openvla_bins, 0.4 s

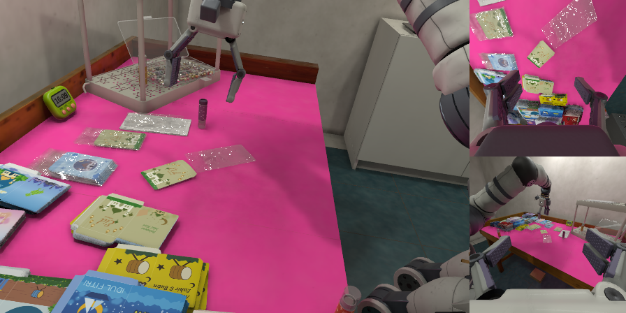R 451 -302 792, -92 18 -34, -39 -56 74, 120. L -58 -119 608, -25 90 37, 96 28 -1, 95. Camera 413, 11 -84 -53

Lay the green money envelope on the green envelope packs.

128 128 128 128 128 128 255 115 148 139 107 169 160 186
